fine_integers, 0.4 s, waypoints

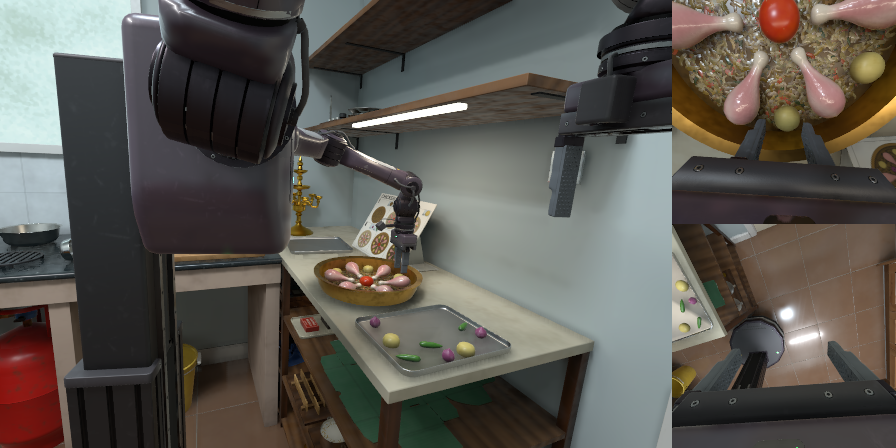R 421 -290 374, 0 0 -100, 0 -100 0, 110. L 533 491 66, 0 0 -100, -5 100 0, 46. Base. Camera 120 -542 410, 17 97 -19, 99 -16 5
42092,-29006,37388,31409,-2,-38,11000,53334,49111,6604,-750,31394,-39,4576,0,0,0

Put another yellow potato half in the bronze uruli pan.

42060,-29039,37397,31424,-1,-33,11000,53339,42069,10870,2433,31376,-15,4976,-7,22,2
